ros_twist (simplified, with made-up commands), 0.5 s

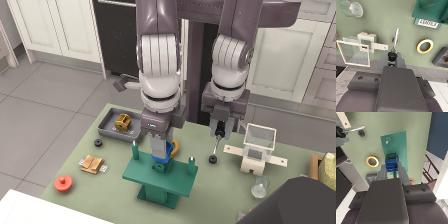R 499 -6 144, -1 0 -100, 100 -1 -1, 32. L 381 98 101, -1 0 -100, -1 -100 0, 23. Base. Camera 902 146 647, -69 -24 -69, -32 95 -1

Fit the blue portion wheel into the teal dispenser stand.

right_twist: {linear: {x: 0.000, y: 0.000, z: -0.026}, angular: {x: 0.00, y: 0.00, z: 0.00}}
right_gripper: {position: 0.024}
left_twist: {linear: {x: 0.000, y: 0.000, z: 0.000}, angular: {x: 0.00, y: 0.00, z: 0.00}}
left_gripper: {position: 0.000}
cmd_vel: {linear: {x: 0.000, y: 0.000}, angular: {z: 0.000}}
